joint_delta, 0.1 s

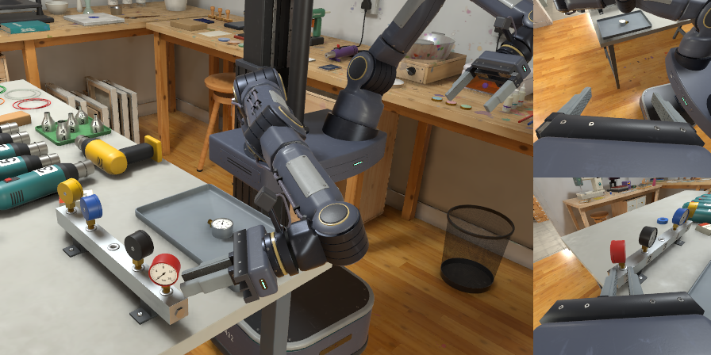R joints 29 76 35 14 61 -100 99, 521 -666 75, -52 -77 -37, -83 56 0, 18. L joints -5 24 0 86 29 77 70, 463 64 215, -14 -74 -66, -96 27 -11, 110. Torso joints 410. Camera 1061 -972 545, -70 56 -44, 61 79 5

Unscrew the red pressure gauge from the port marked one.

R514493502514501506505500
